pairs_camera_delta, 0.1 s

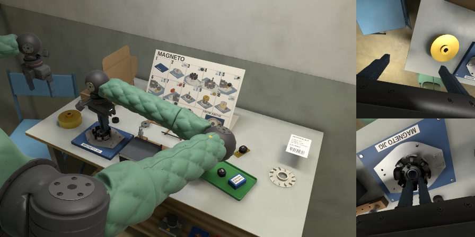R -304 32 1226, -2 81 59, -80 -37 48, 13. L -578 -118 1266, -2 81 59, 90 27 -34, 110. Base. Camera 818, 2 -80 -59

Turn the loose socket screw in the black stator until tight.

R: position x=+0 y=-1 z=-1 rotation rx=+0.0 ry=-1.6 rz=-1.2 grip=+9 | L: position x=+0 y=+0 z=+0 rotation rx=+0.1 ry=+0.0 rz=+0.0 | base forward=+0 left=+0 turn_left=+0.0
